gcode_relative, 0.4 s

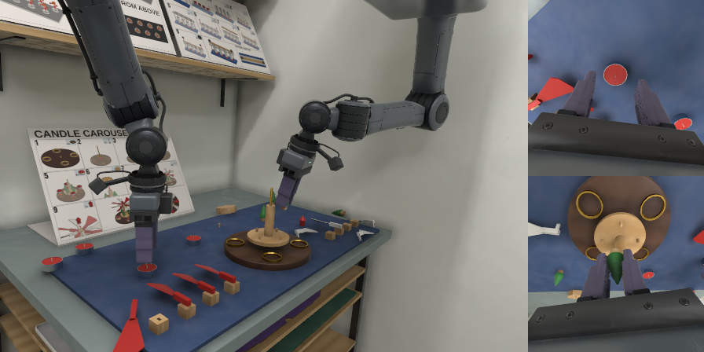R 246 -11 995, 26 6 -96, -25 97 0, 22. L 363 282 914, 0 0 -100, 75 -66 0, 55. Base. Camera -207 644 1203, 61 -77 -19, -77 -63 7

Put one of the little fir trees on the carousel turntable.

T1 G91 G1 X-6.5 Y11.9 Z-47.8 A0.0 B0.1 C1.3 S0.0
